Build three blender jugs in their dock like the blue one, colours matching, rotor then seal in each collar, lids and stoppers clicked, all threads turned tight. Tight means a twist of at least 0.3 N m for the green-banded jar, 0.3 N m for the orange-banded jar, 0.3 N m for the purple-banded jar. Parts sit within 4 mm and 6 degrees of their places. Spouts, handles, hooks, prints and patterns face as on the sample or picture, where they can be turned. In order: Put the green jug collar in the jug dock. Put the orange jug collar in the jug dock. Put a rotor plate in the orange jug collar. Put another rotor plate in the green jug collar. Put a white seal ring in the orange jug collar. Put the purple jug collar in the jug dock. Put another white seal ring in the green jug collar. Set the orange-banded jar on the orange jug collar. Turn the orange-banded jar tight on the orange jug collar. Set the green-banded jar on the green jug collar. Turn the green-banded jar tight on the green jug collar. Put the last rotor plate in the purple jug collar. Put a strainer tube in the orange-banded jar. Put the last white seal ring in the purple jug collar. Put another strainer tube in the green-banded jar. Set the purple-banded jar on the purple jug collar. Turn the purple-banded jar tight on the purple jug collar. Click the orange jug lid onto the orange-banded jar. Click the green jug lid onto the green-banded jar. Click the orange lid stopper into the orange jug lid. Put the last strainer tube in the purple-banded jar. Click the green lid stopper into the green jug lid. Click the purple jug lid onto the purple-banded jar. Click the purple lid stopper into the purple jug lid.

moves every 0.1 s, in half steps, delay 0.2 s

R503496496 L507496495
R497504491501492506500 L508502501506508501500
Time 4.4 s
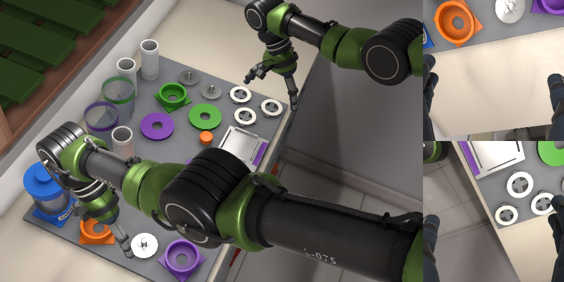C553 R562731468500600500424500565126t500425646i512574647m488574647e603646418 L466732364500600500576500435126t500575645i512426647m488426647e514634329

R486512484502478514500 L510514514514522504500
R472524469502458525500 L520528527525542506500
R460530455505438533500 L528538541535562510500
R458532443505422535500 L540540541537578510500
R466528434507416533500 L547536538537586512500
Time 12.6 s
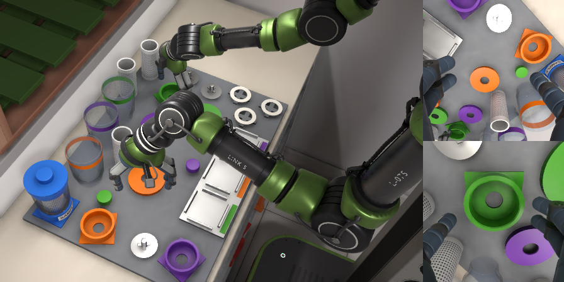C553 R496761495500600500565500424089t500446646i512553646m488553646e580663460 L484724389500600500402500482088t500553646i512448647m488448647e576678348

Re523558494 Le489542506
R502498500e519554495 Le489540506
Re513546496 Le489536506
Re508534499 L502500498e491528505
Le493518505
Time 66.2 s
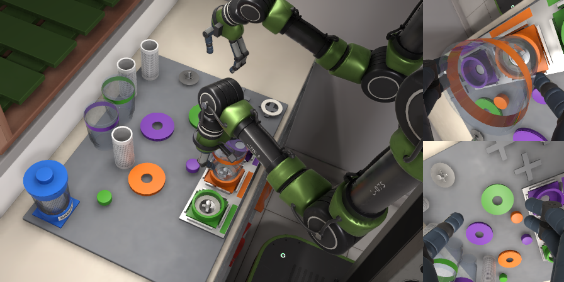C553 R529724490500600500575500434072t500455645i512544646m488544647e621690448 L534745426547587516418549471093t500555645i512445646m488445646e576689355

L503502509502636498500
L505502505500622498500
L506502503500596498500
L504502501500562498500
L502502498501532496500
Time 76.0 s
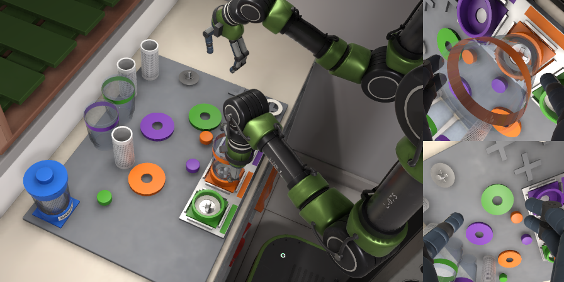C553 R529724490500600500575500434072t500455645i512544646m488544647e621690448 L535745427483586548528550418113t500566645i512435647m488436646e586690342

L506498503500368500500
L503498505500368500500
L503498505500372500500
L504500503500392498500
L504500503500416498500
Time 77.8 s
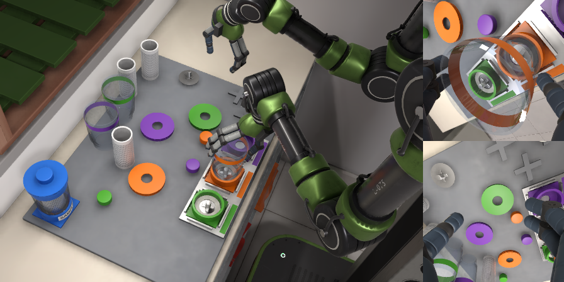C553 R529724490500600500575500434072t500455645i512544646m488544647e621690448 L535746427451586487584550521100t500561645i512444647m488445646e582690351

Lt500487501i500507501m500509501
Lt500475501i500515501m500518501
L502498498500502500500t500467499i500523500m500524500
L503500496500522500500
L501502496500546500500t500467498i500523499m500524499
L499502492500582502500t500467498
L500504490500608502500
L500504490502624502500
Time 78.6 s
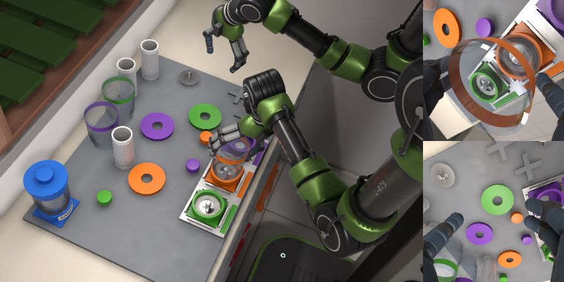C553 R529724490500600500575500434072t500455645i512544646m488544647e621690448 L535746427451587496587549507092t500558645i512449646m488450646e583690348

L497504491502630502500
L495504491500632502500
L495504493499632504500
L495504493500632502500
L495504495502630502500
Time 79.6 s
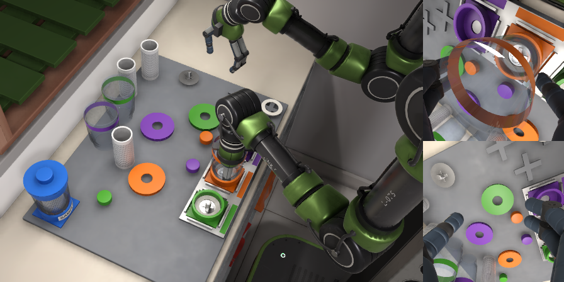C553 R529724490500600500575500434072t500455645i512544646m488544647e621690448 L534746427516587547475550417091t500557645i512449646m488450646e582690347

L495504503502630500500
L495504503502624500500
L497504504502616500500
L499504504502600500500
L500504502500580500500
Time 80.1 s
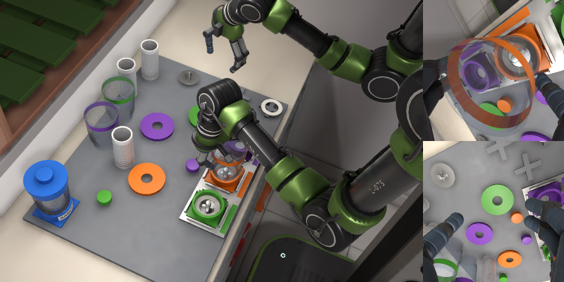C553 R529724490500600500575500434072t500455645i512544646m488544647e621690448 L534746427548587514417550475091t500557645i512448646m488450646e575689356

L500504502500558500500
L500504500502540498500
L500504500502522498500
hold
hold
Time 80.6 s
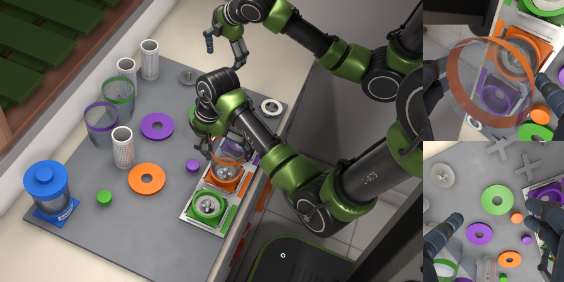C553 R529724490500600500575500434072t500455645i512544646m488544647e621690448 L534746427548587489415550518091t500556645i512448646m488450646e573688360

L502502500502504498500
hold
L502504500502506498500
L502504500502516498500
L502504500502528498500
L502502500502526498500
hold
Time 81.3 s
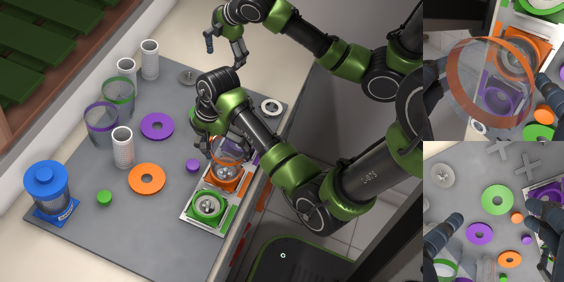C553 R529724490500600500575500434072t500455645i512544646m488544647e621690448 L534746427547587486416549522091t500556645i512448646m488450646e572688361

hold
hold
Lt500476500i500518501m500517500
L502502500503502496500t500492501i500506501m500506501
Lt500501500i500499500m500499500
L502500500t500502500i500498500m500498500
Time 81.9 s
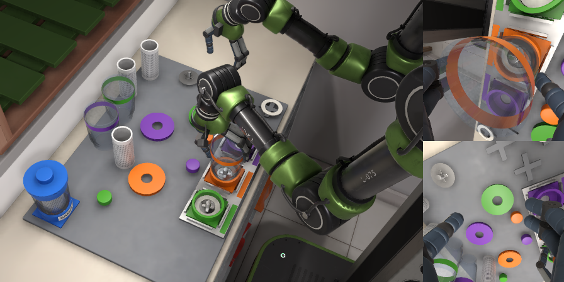C553 R529724490500600500575500434072t500455645i512544646m488544647e621690448 L534746427546587482418549528092t500557645i512447646m488449646e572688361

L502496498502502498500t500503500i500498500m500498500
L502488498t500504500i500497500m500497500
L502482498t500510500i500489500m500487500
L498474500t500508500i500490500m500486500
L487460508502502502500t500503501i500494501m500487500
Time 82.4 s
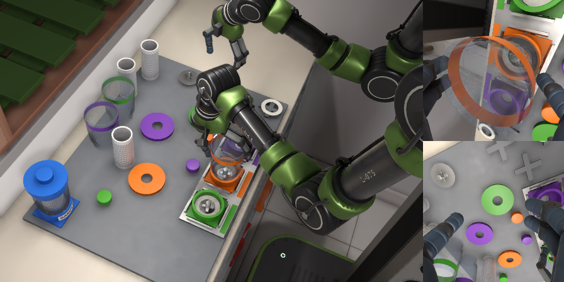C553 R529724490500600500575500434072t500455645i512544646m488544647e621690448 L534745427547587483418550529104t500563645i512441646m488443646e572688361

L468442521503504507500m500497501
L437422543504506513500m500502501
L407410560507508517500t500499500
L385410573509510522500i500501500m500503500
L376418580510512524500
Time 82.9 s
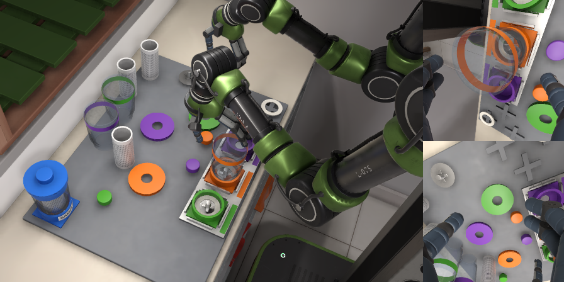C553 R529724490500600500575500434072t500455645i512544646m488544647e621690448 L524732433541590484416544533115t500566646i512435647m488434647e567685368

L374436581510512524500
L374456579510512524500
L374476579512512524500
L374488579512512524500
L374496579514512525500
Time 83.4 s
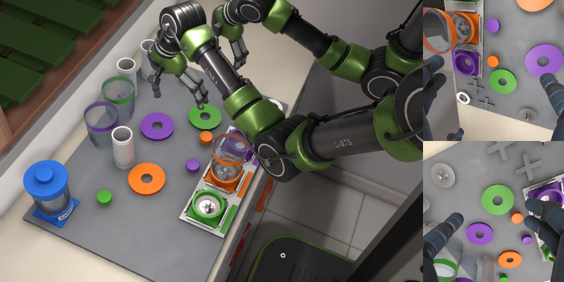C553 R529724490500600500575500434072t500455645i512544646m488544647e621690448 L495719452524596488414526543113t500566645i512436647m488435647e551674385

L374498579514512525500
L379500576514512525500
L388500571513510522500
L412500557511508518500
L437498541510506514500
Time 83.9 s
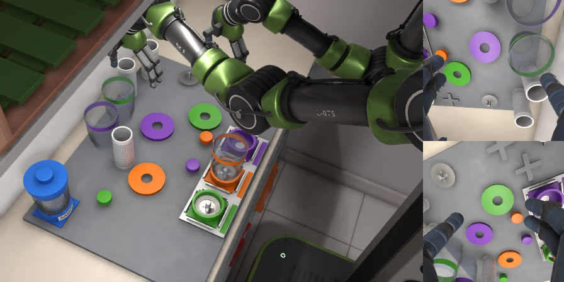C553 R529724490500600500575500434072t500455645i512544646m488544647e621690448 L467719470506600496416508553113t500566645i512436647m488435647e536655398

L467500519
hold
L500500498
hold
hold
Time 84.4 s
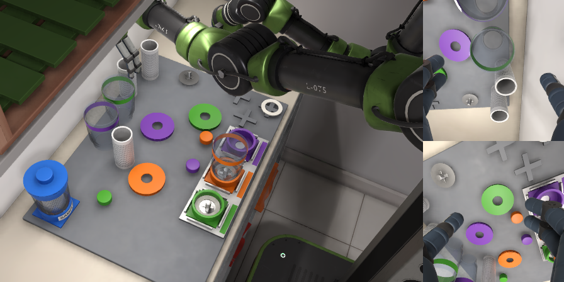C553 R529724490500600500575500434072t500455645i512544646m488544647e621690448 L458719476500600500417500555113t500566645i512436647m488435647e530643404

hold
R500498498 L503496496
Re493506503 Le500508498
Re491514503 Le501520496
Re489524504 Le503532496
R500496498e487530506 Le503538496
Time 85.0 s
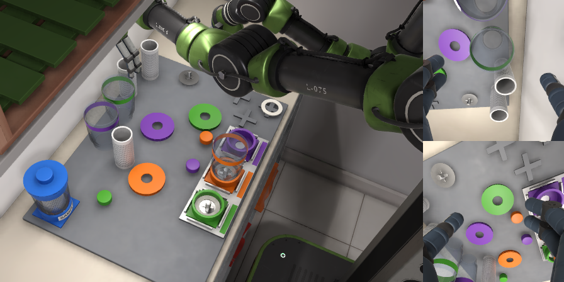C553 R529724490500600500575500434072t500455645i512544646m488544647e621691448 L458719476500600500417500555113t500566645i512436647m488435647e530645403

Re483534505 Le503542496
Re481540507 Le500546498
R502496498e479542507 Le500548498
Re478546509 Le500548500
Re476546508 Le498548500
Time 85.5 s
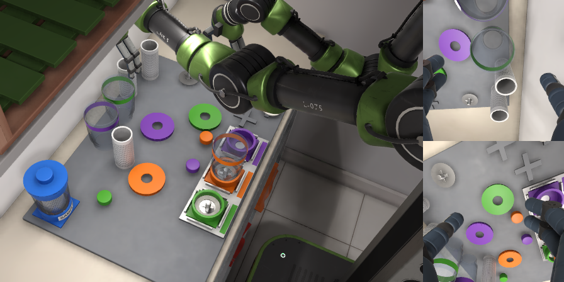C553 R529724490500600500575500434072t500455645i512544646m488544647e618699449 L458719476500600500417500555113t500566645i512436647m488435647e532656402

Re474546510 Le498546502
Re472546510 Le495544503
Re472544510 Le495540503
Re472542510 Le495536503
R500498498e474536510 Le495532503
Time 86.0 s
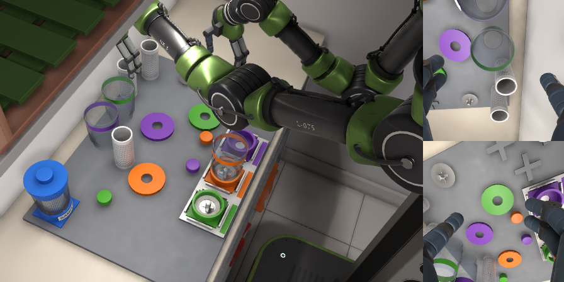C553 R529724490500600500575500434072t500455645i512544646m488544647e614709451 L458719476500600500417500555113t500566645i512436647m488435647e532668402

Re476532508 Le495526503
Re481526507 Le495520503
R500500498
Re489512504 L503500496e495508503
hold
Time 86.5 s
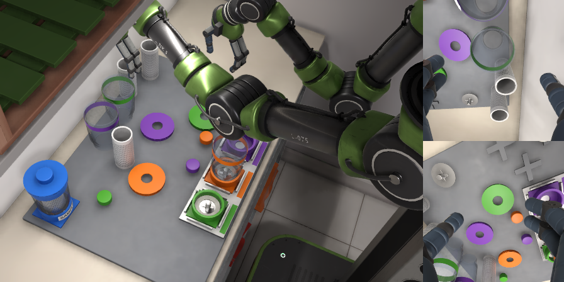C553 R529723490500600500575500434072t500455645i512544646m488544647e610716452 L458718476500600500417500555113t500566645i512436647m488435647e531674403

R503500496
hold
hold
hold
L502506498t500496500i500503500m500503500
L504514501500502500500t500495500i500505500m500505500
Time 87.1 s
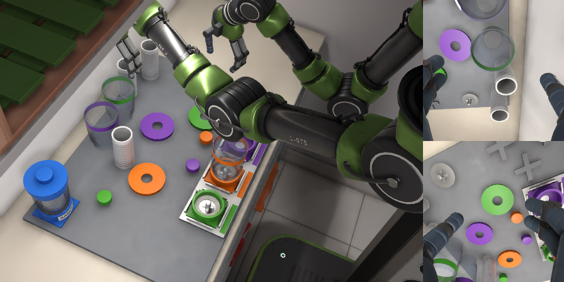C553 R529724490500600500575500434072t500455645i512544646m488544647e609717452 L459719476500600500417500555113t500566645i512436647m488435647e531675403

L504540501t500495500i500505500
L504568499t500495500i500505500m500505500
L503596496i500502500m500502500
L503606496t500488501i500510501m500510501
L503592496t500496501i500504501m500503501
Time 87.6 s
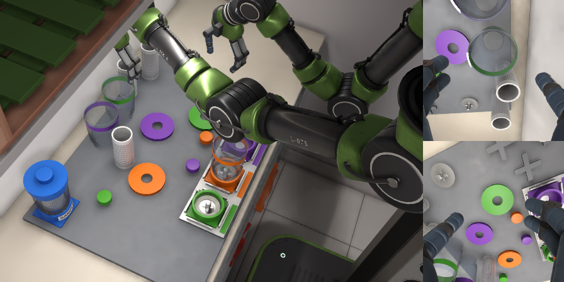C553 R529724490500600500575500434072t500455645i512544646m488544647e609717452 L459732476500600499417501556100t500558646i512442647m488442647e532676402

L502570498502500502500t500501500i500501500m500501500
L500542498
L502526498i500497499
hold
L503504496
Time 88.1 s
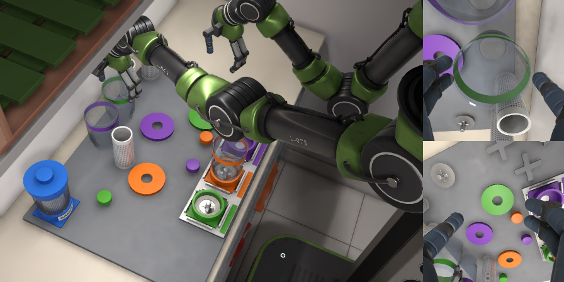C553 R529724490500600500575500434072t500455645i512544646m488544647e609717452 L459745476500600500417500556096t500557646i512444647m488444647e531675403

hold
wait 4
L503496494
hold
hold
hold
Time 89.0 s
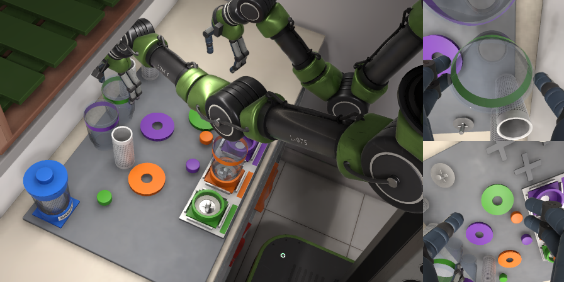C553 R529724490500600500575500434072t500455645i512544646m488544647e609717452 L459745476500600500417500556097t500557646i512443646m488444647e531676403

Lt500497500i500505500m500503500
Lt500496500i500506500m500504500
Lt500496500m500504500
Lt500496500i500506500m500504500
Lt500496500i500506500m500504500
Lt500496500i500506500m500504500
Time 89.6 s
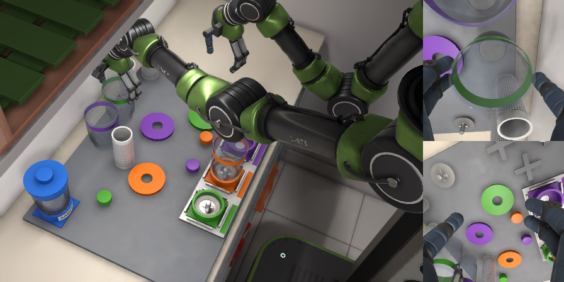C553 R529724490500600500575500434072t500455645i512544646m488544647e609717452 L459745476500600500417500556088t500553646i512449646m488448647e531676403

Lt500500499i500501500m500505500
Lt500501500
Lt500496500i500503500m500502500
Lt500486500i500510500m500507500
Lt500477499i500517500m500514500
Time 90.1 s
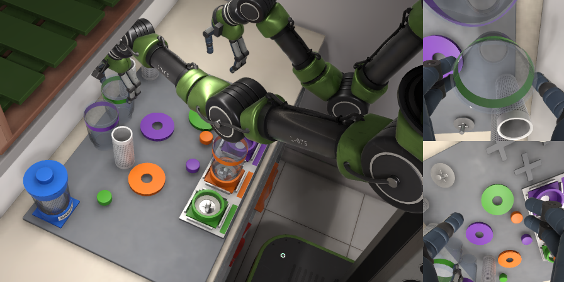C553 R529724490500600500575500434072t500455645i512544646m488544647e609717452 L459745476500600500417500556084t500553645i512452646m488452647e531676403

Lt500475498i500519499m500517499
L503494496t500475497i500521498m500519498
L503480496
L503458496m500520498
L502418498m500520499
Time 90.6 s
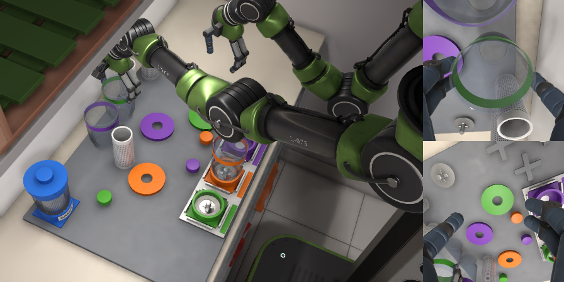C553 R529724490500600500575500434072t500455645i512544646m488544647e609717452 L459745476500600500417500556080t500549645i512452646m488452647e532676402

L502382498
L503356496
L503350492
L507368479500498498500
L513398457500494498500
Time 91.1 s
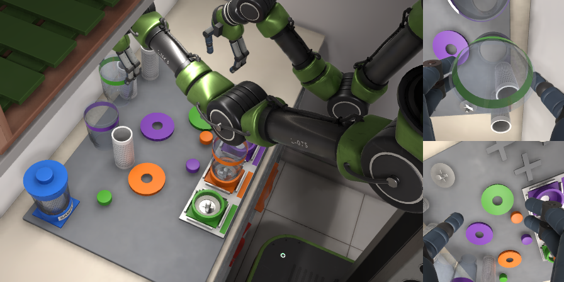C553 R529724490500600500575500434072t500455645i512544646m488544647e609717452 L459717476499600500417499556080t500549645i512452646m488452647e532677402

L525438419500488500500
L538470387500482500500
L554492365498480500500
L563498358498478498500
L572502362498478498500
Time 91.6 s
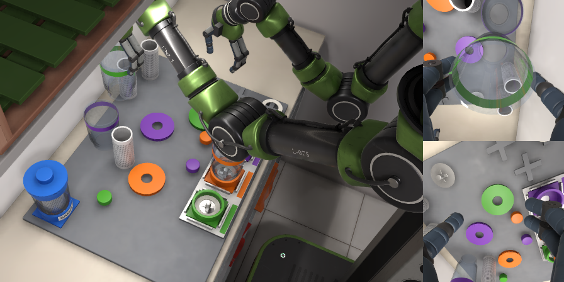C553 R529724490500600500575500434072t500455645i512544646m488544647e609717452 L465706458499600501412499548080t500549645i512452646m488452647e536688394

L579508369498476498500
L586520376498476500500
L593532383498476500500
L603550389498478498500
L610564394498478498500
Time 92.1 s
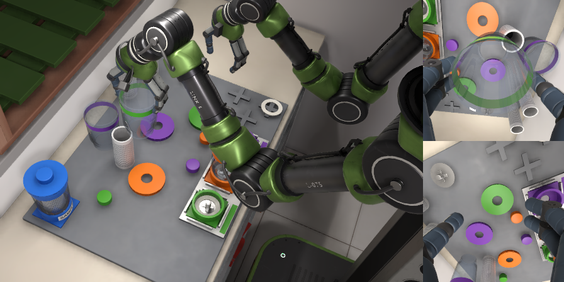C553 R529724490500600500575500434072t500455645i512544646m488544647e609717452 L484710427499600501405499530080t500549645i512452646m488452647e549706377

L619574401498478498500
L626578408498476500500
L630572419498478500500
L627562429498480498500
L604544446500484498500
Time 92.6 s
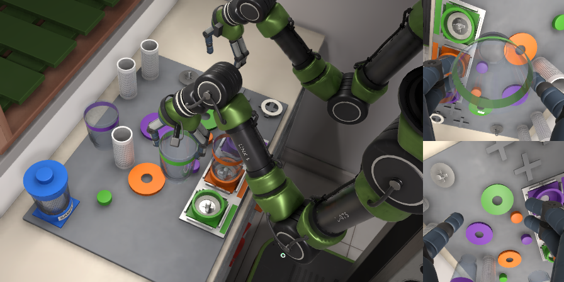C553 R529724490500600500575500434072t500455645i512544646m488544647e609717452 L508724408499600500401499515080t500549645i512452646m488452647e574718354

L573528463500488498500
L540514480
hold
hold
hold
